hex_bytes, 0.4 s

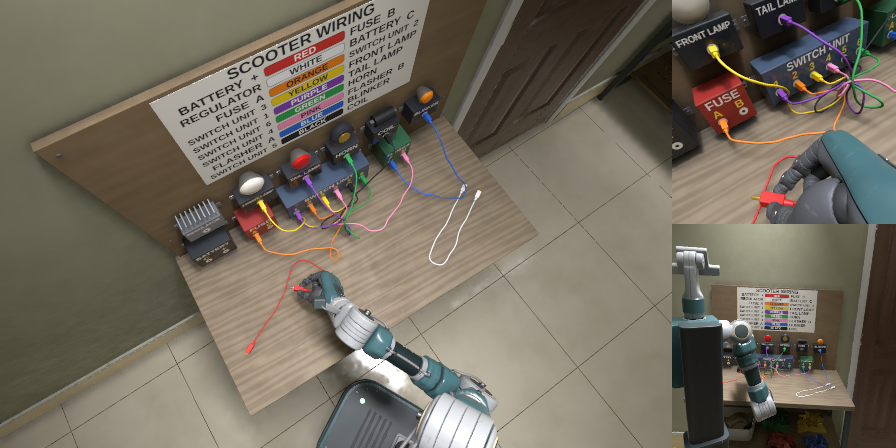R -89 1038 196, -73 68 4, 22 18 96, 0, tips 16 37 124, 16 57 126, 7 45 63, -10 43 56, -22 42 51. Base. Camera 1127, 0 94 34, 100 0 0

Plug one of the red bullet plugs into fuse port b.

96EACB996486928C2EFFF80B7ED8117FB80C80D800800800800800800800800800800800800
